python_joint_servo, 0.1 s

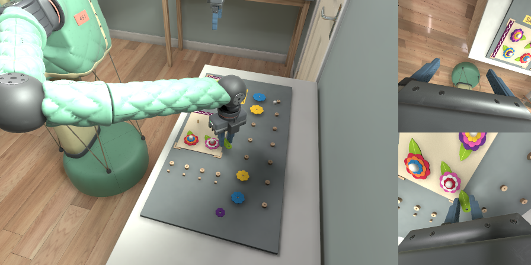R joints 103 56 -114 99 -85 76 -89, 799 -387 59, 0 0 -100, 77 63 0, 23. L joints 94 49 -84 118 -84 96 -110, 668 176 208, 0 0 -100, 0 -100 0, 110. Torso joints 580. Camera 839 -1006 739, -14 68 -72, 98 21 0
right.servo_j([1.805, 0.979, -1.993, 1.724, -1.482, 1.319, -1.550])
right.gripper.move(0.023)
left.servo_j([1.641, 0.861, -1.466, 2.066, -1.464, 1.684, -1.927])
left.gripper.move(0.110)
torso.move(0.580)

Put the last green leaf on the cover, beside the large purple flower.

right.servo_j([1.819, 0.986, -2.009, 1.774, -1.488, 1.312, -1.339])
right.gripper.move(0.022)
left.servo_j([1.639, 0.861, -1.467, 2.067, -1.465, 1.683, -1.927])
torso.move(0.581)
